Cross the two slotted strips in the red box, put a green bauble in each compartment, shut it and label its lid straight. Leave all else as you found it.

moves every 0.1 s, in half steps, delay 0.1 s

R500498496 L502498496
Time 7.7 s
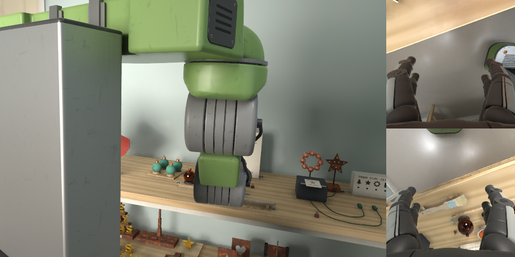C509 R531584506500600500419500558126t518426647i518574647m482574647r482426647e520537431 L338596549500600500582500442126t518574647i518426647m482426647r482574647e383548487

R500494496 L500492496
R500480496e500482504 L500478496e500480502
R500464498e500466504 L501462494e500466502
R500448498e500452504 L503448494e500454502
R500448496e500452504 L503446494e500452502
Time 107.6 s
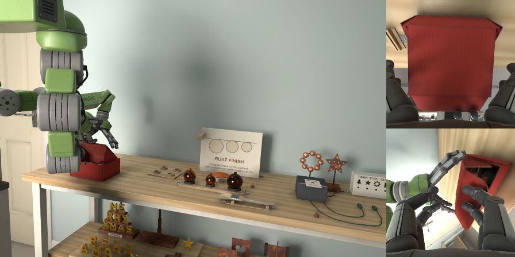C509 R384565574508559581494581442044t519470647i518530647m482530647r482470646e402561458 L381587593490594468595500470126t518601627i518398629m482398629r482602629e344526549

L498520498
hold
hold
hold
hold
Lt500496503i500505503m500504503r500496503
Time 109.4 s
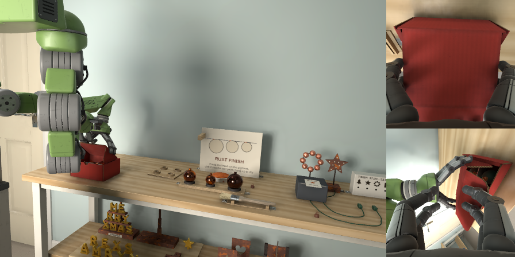C509 R384565574508559581494581442044t519470647i518530647m482530647r482470646e402561458 L381591593490595469595500470126t518590636i518412637m482408635r482593634e343529548

L500496500t500490505i500515507m500516509r500482510
L500496500i500516507m500518509r500480510
Rm500501500 L500496500t500489505i500517507m500519509r500479510
R499502494 L498496500t500488506i500519508m500521510r500478511
R495512486498502500500 Lt500487506i500520508m500522510r500477511
R490524477500504500500 Lt500486507i500522509m500523511r500475512
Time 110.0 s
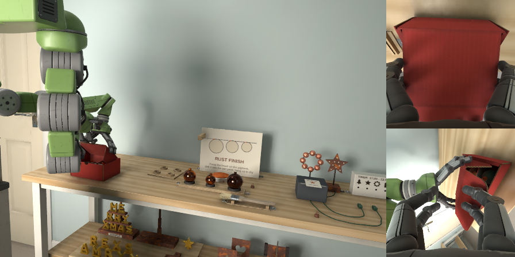C509 R384565574508559581494581442044t519470647i518530647m482529647r482470646e402561458 L381591593490595469595500470126t518589636i518412637m482409635r482592634e344529549

R488534475502504498500 Lt500485507i500523509m500524511r500474512
R490538481506504499500m500502500 Lt500484507i500525509m500526511r500473512
R490540495510502499500i500503500m500501500 Lt500483507i500526510m500527511r500471512
R493544509514500499500 Lt500482508i500528510m500528512r500470513
R494542520516500497500i500504500 Lt500481508i500529511m500529512r500469513
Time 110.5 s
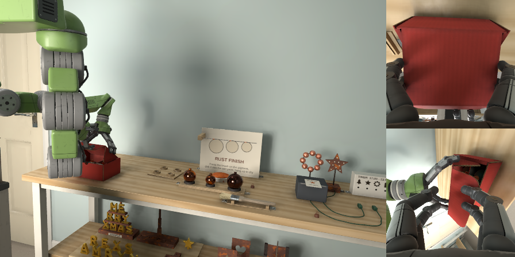C509 R382573570511556582493583445041t519470647i518527647m482529646r482470646e405563453 L381591593490595470595500470126t518589636i518412637m482409635r482592635e343529549

R496536528516500497500 Lt500480508i500531511m500531512r500467513
R497528532516500499500i500507501 Li500532511m500532512r500466513
R501518528512500499500 Lt500479508i500534511m500534512r500464513
R501508516508500499500i500507502m500499500 Lt500478509i500536511m500535513r500463513
R499502506i500506502 Lt500477509i500537511m500536513r500462513
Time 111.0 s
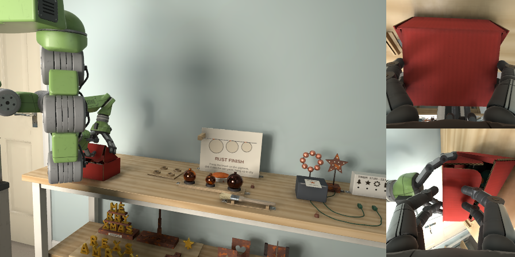C509 R381580577512545588494589455042t519470647i518528645m482530647r482470646e405567452 L381591594490595469595500470126t519589636i518412637m482410635r482591635e344529549

R498500502i500506502 Lt500476509i500538511m500537513r500461513
hold
hold
hold
R498504500i500503501 L499502494504502498500
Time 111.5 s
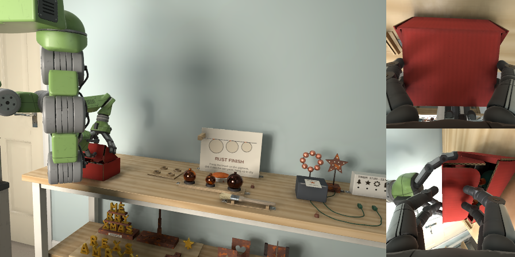C509 R381581578512544589494590456045t519470647i518532647m482530647r482470646e405567453 L381590594490595469595500470126t519588637i518412637m482410635r482591635e344529549

R498510498 L499504492508502497500
R498516496i500502501 L497508490512502495500
R497520494i500501501 L497508488516500495500
R497522494 L495510488518500496500
R498524496 L495512488519500494500
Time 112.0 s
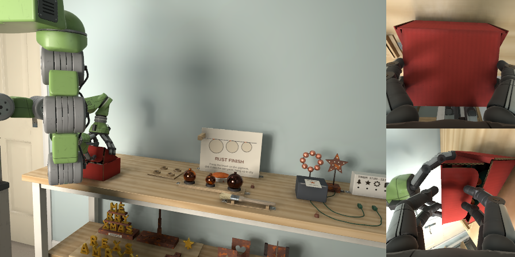C509 R381585577512544589494590456046t519470647i518532647m482530647r482470646e405568452 L381592593493598479595500470126t519588637i518412637m482410635r482591635e341534543

R498526496i500499500 L495514490521500494500
R498526496 L497516490523502494500
R497516492 L497514490521502494500
R495506486i500499499 L497514490518500496500
R492496477i500498499 L497514492516500495500
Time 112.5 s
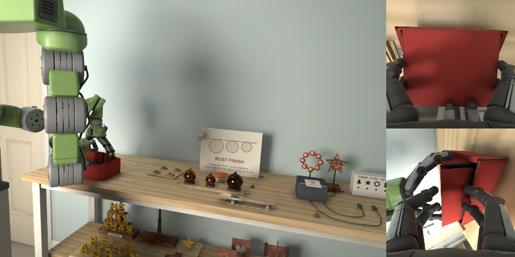C509 R381590575512544589494590456046t519470647i518533647m482530647r482470646e406568451 L380595592500600497595499470126t519588637i518412637m482410635r482591635e336545533

R490492473i500497499 L497514492516502495500
R490488475 L497512494516502495500
R492484479i500499500 L499510494514500497500
R495486488 L498506496
L498502498504500500500
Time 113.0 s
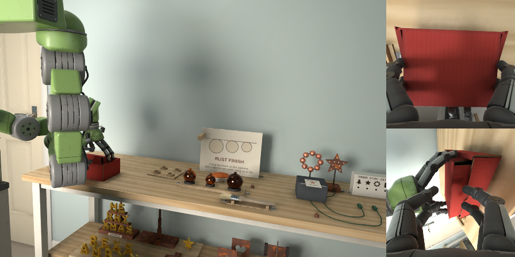C509 R379587570512544589494590457044t519470647i518530646m482530647r482470646e409567448 L380598591504599510595499470126t519588637i518413637m482410635r482591635e332553526

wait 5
R498500498
Li500539512m500536513r500461514
R498500500
hold
hold
Lt500488506i500519508m500518509r500481510
Lt500499500i500500501m500500501r500500501
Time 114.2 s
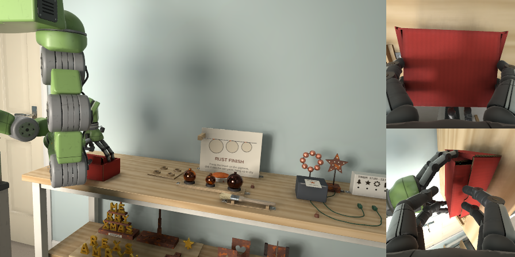C509 R379588570512544589494590457044t519470647i518530646m482530647r482470646e409567447 L380598591504599510595499470126t518588637i518413637m482410635r482591635e331553525

Lt500501499i500499499m500499500r500501500
Lt500501499i500498499m500499500r500501500
Lt500502499i500498499m500499500r500501500
Lt500502498i500497498m500498499r500502499
Lt500509492i500490494m500492495r500507495
Lt500509492i500490493m500491494r500508494
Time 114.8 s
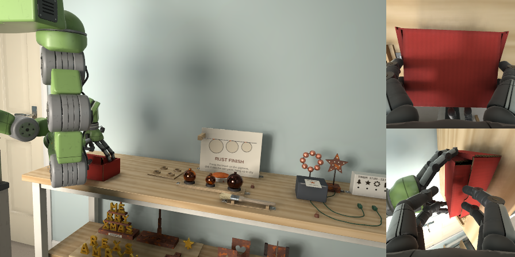C509 R379588570512544589494590457044t519470647i518530646m482530647r482470646e409567447 L380598591504599511595500470126t518592634i518409636m482405633r482596633e331553525

Lt500507495i500492495m500494496r500506496
Lr500503498
Li500497498
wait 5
L500486500
L500466502
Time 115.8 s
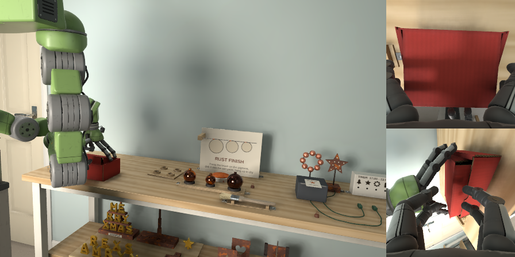C509 R379588570512544589494590457044t519470647i518530646m482530647r482470646e409567447 L380598591503599511595500470126t518601627i518398629m482397628r482603628e331553525

L494440503500496498500
L483422507500488496500
R498488496 L459424506501472494500
R497466494 L431444506501452488500
R495454508494504501500 L409464504501438484500
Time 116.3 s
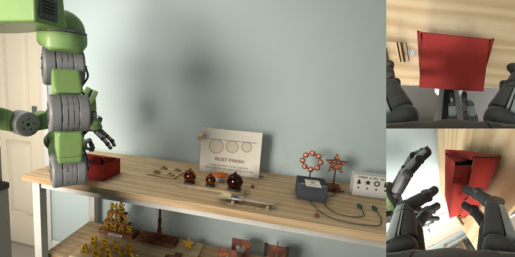C509 R379587570512544589494590457044t519470647i518530646m482530647r482470646e410567447 L377584592505599512598498479126t518601627i518398629m482397628r482603628e330548526

R497458532482510504500 L401476503501434484500
R499470554469514507500 L401480505501434484500
R500484568463516509500 L403480505503432484500
R502494568463518509500 L403480505501432484500
R503500560465516509500 L403480503501432484500
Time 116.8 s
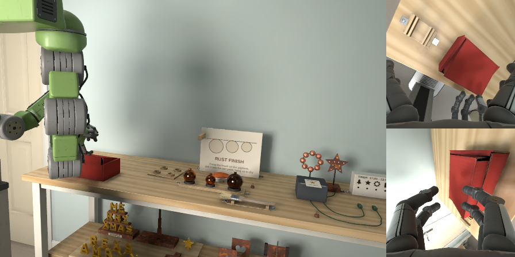C509 R379579579517560578486580442044t519470647i518530646m482530647r482470646e400565464 L353577594512597519592482534126t518601627i518398629m482397628r482603628e318553520

R501508538473512506500 L403480501501432484500
R497520512486506503500e487490537 L403480501503432484500e468502477
R497532494 L407480502501436486500e472498481
R497532488 L416480500501440486500e477498486
R499530488 L432484500501450488500
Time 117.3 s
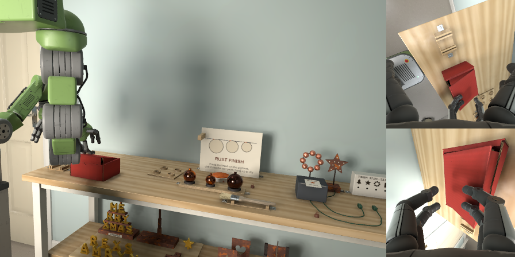C509 R378584587521574564478567429044t519470647i518530646m482530647r482470646e393562479 L328571595512595528554470579126t518601627i518398629m482397628r482603628e309555514

R499530490m500501500 L450488501503462492500
R499524492 L470494501500478496500
R500514496m500502500 L488498499500490500500
hold
Ri500502500
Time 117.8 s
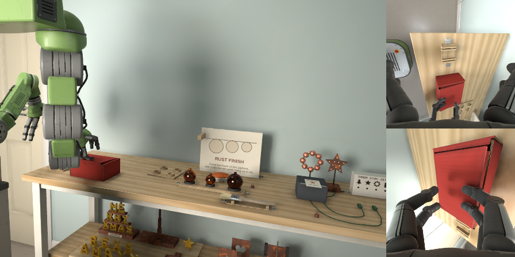C509 R378590585521574564478567429043t519470647i518529646m482529646r482470646e394564477 L317569596510594532526466590126t518601627i518398629m482397628r482603628e306555513

L500498498
R500500498m500502501
R500504498i500502501
R500508496
R502510496
R502510496m500503500
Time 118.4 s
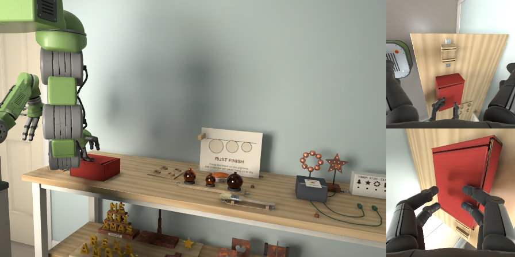C509 R378591585520574564478567429043t519470647i518530647m482529647r482470646e394564477 L317569596510594533526466590126t518601627i518398629m482397628r482603628e306555513

R502510498
R500510498i500502500
R500510498
hold
R502502498i500503500
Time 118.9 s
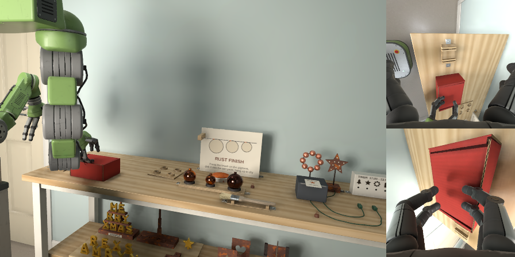C509 R378593585520574564478567430043t519470647i518529647m482529646r482470646e395565476 L317569596510594533526466590126t518601627i518398629m482397628r482603628e306555513

R502496498
R502492498m500504501
R500488496
R500486496i500500501m500501500
R500484498i500499500m500498499
